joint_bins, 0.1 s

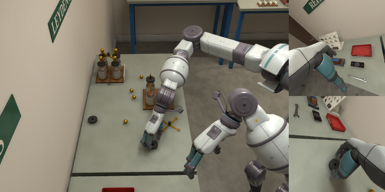R joints 105 84 -90 115 63 -43 31, 656 -442 46, 0 0 -100, 98 18 0, 60, tips 21 18 153, 30 98 155, 6 99 154. L joints 112 16 -49 97 46 -113 56, 777 -31 402, 0 0 -100, -100 0 0, 119, tips 22 14 152, 30 -130 154, 6 -130 154. Torso joints 394. Base. Camera 1322 352 1243, -46 -60 -65, -79 62 -1

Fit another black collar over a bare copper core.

126 127 127 127 127 130 128 130 128 128 128 128 128 128 128 128 128 128 128 128 128 128 128 128 255 128 128 128 128 128 128 128 128 128 128 128 128 128
